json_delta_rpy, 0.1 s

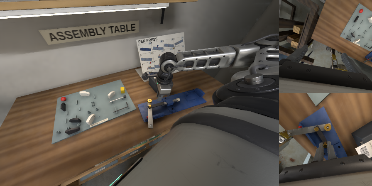R 289 -330 950, 1 0 -100, 81 -58 0, 12. L 437 362 1250, 0 0 -100, 0 -100 0, 110. Base. Head -38 48. Camera 102 -49 1344, 53 -41 -74, -62 -79 0

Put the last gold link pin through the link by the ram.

{"right": {"position": {"x": -4.6, "y": -6.9, "z": -5.8}, "rotation": {"roll": -0.2, "pitch": 0.1, "yaw": 0.2}, "grip": 0.00}}
